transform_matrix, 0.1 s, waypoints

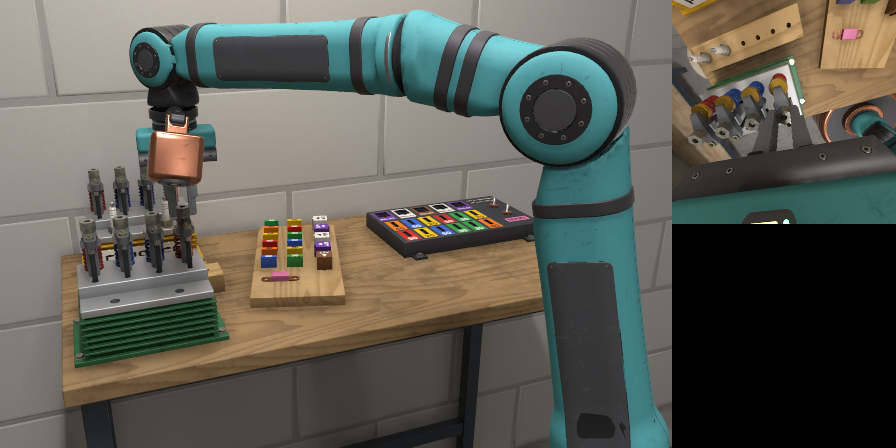R 629 339 195, 0 0 -100, -23 -97 0, 18. Base. Camera -335 613 531, 82 -46 -35, -49 -87 0
matrix: 0.972 -0.233 -0.004 0.629 -0.233 -0.972 -0.003 0.339 -0.003 0.004 -1.000 0.195; gripper: 0.018
base: 0.000 0.000 0.000

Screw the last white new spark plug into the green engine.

matrix: 0.776 -0.631 -0.006 0.629 -0.631 -0.776 -0.002 0.339 -0.003 0.005 -1.000 0.195; gripper: 0.000
